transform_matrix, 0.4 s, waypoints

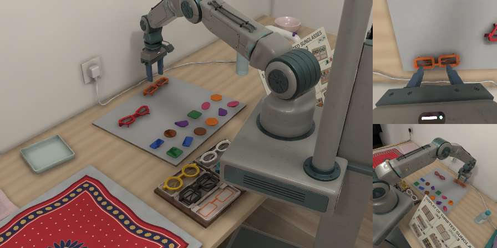R 672 -295 847, 0 1 -100, 12 99 1, 58. Base. Camera -153 1004 1719, 38 -71 -59, -89 -45 -2
matrix: -0.992 0.123 -0.003 0.672 0.123 0.992 0.007 -0.295 0.004 0.006 -1.000 0.847; gripper: 0.058
base: 0.000 0.000 0.000

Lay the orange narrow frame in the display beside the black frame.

matrix: -0.993 0.114 -0.003 0.667 0.114 0.993 0.007 -0.290 0.004 0.006 -1.000 0.832
